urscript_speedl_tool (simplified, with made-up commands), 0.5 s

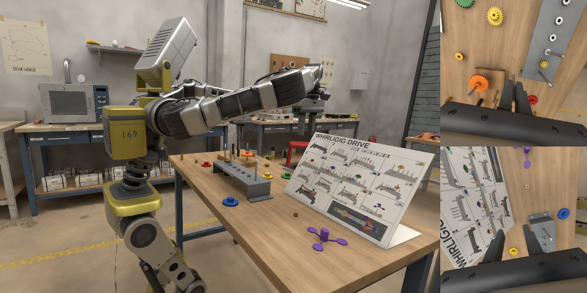R 320 119 823, 0 100 0, -90 0 -43, 36. L 112 210 1194, 0 100 1, -91 0 -41, 7. Base. Camera 407, 1 22 98, 100 -2 0

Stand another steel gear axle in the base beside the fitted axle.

right: speedl(in_tool([0.000, 0.000, 0.000, 0.00, 0.00, 0.00]), a=5)
right: rq_move(172)
left: speedl(in_tool([0.185, 0.147, 0.028, 0.00, 0.00, 0.00]), a=5)
left: rq_move(254)
set_base([0.000, 0.000, 0.000])
